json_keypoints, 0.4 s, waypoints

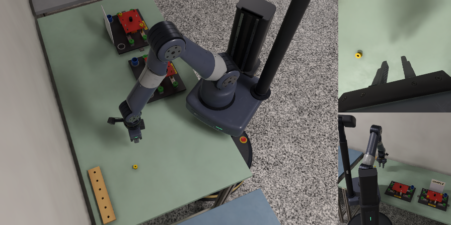R 397 -199 893, 0 -1 -100, -66 -75 1, 34. Base. Camera 800 259 2134, -41 -28 -87, -56 83 -1
{"arm": {"points": [396.7, -198.1, 1013.1, 414.7, -178.8, 892.9, 379.1, -219.6, 893.2]}, "base": [0.0, 0.0, 0.000]}

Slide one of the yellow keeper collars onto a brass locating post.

{"arm": {"points": [485.5, -140.7, 986.2, 505.0, -121.5, 866.3, 468.2, -161.0, 866.1]}, "base": [0.0, 0.0, 0.001]}
